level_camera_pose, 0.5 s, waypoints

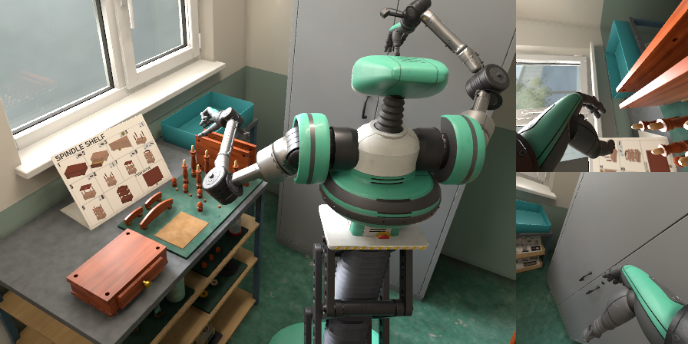R 510 541 1569, 0 100 0, -4 0 100, 96, tips 15 -12 123, 21 106 124, 4 106 125, -13 107 122, -28 104 102. L -194 860 1533, -75 65 14, -6 14 -99, 51, tips 15 -14 125, 23 -81 125, 6 -79 125, -10 -40 66, -21 -39 60. Base. Camera 1112, 2 57 82, 100 -3 0
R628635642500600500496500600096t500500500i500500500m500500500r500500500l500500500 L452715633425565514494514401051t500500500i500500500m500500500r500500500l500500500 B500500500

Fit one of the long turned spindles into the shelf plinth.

L447717634450586504515513402033t501487498i500511499m500509499r500500499l499500499
